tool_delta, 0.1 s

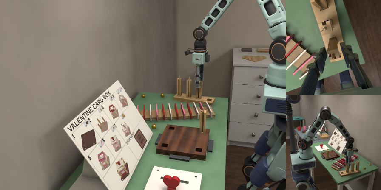R 288 527 1332, 0 100 0, 47 0 88, 40. Base. Camera 1464, -2 40 92, 100 6 0

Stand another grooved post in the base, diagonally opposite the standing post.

R500500500500500500460 B500500500
